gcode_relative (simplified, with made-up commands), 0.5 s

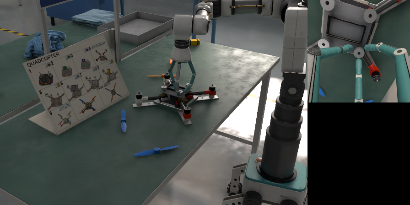R 455 237 88, 0 0 -100, -89 45 0, 31, tips 0 -22 200, 19 11 199, -19 11 200. Base. Camera 52 1594 817, 32 -81 -49, -93 -36 0

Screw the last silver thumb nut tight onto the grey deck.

G91 G1 X0.0 Y-0.1 Z-0.6 A-0.2 B0.1 C60.0 S31.1
